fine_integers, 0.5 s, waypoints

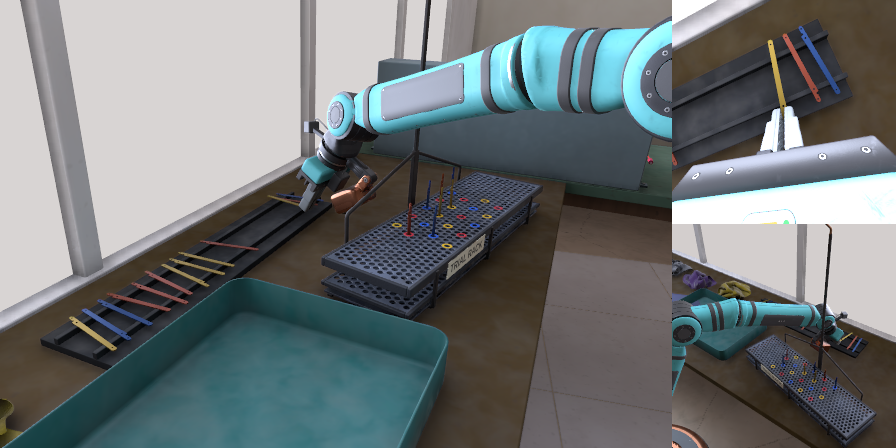R 957 -79 44, 49 8 -87, 17 -99 1, 4. Base. Camera 189 600 438, 65 -65 -39, -70 -72 2
95667,-7926,4399,-29894,-2625,-7990,446,0,0,0

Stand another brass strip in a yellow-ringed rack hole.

92104,-5850,14399,-30135,-14195,-7811,624,0,82,4
